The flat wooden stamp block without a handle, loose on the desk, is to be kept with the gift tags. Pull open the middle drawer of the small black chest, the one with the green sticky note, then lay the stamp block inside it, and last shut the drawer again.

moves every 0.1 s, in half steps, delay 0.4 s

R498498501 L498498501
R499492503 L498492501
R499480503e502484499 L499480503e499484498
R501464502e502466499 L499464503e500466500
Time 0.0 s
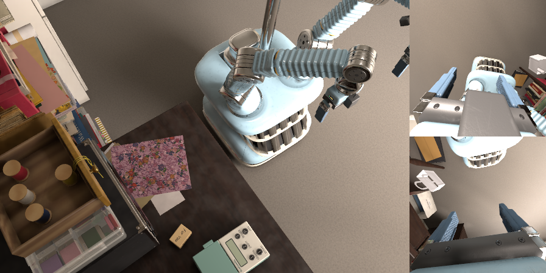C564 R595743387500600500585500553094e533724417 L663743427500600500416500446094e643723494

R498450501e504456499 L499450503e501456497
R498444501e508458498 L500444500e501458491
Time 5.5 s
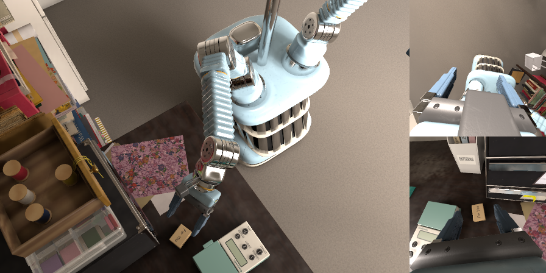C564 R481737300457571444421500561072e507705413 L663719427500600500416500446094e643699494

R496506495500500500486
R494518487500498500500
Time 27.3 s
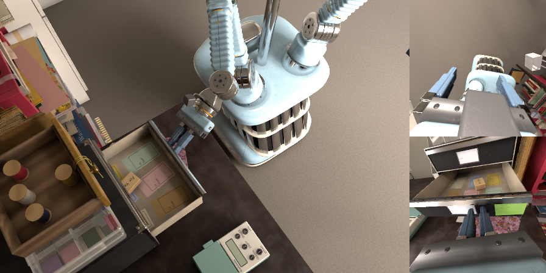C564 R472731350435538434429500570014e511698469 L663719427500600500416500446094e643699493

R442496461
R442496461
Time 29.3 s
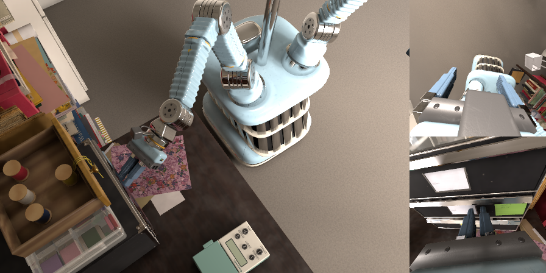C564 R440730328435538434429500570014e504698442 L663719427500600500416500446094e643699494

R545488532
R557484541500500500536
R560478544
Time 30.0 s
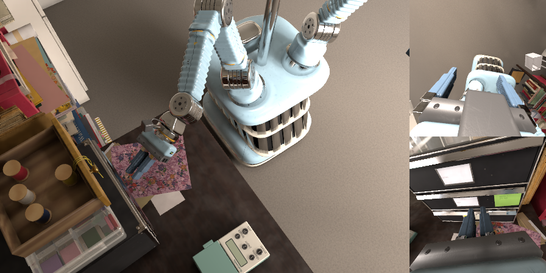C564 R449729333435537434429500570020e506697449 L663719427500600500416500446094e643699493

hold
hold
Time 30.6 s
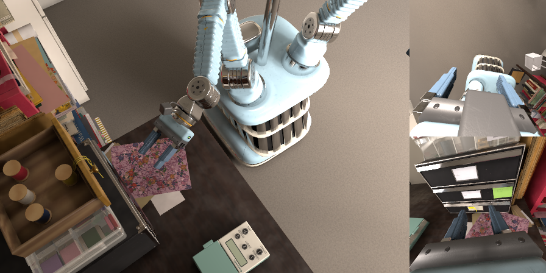C564 R459724341435537434429500570050e508697459 L663719427500600500416500446094e643699494

hold
hold
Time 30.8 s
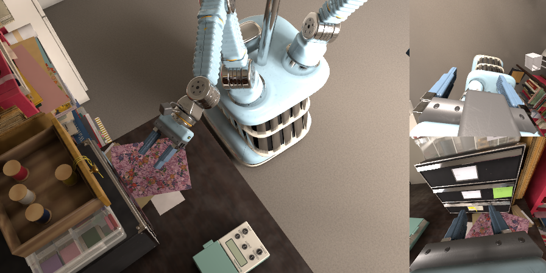C564 R459724341435537434429500570050e508697458 L663719427500600500416500446094e643699494

hold
hold
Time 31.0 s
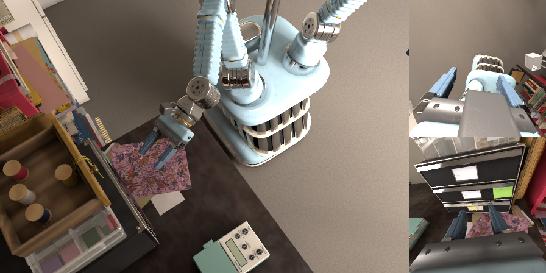C564 R459724340435537434429500570050e508697458 L663719427500600500416500446094e643699494

hold
hold
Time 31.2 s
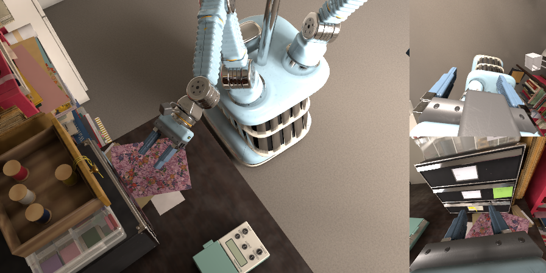C564 R459724340435537434429500570050e508697458 L663719427500600500416500446094e643699494

done
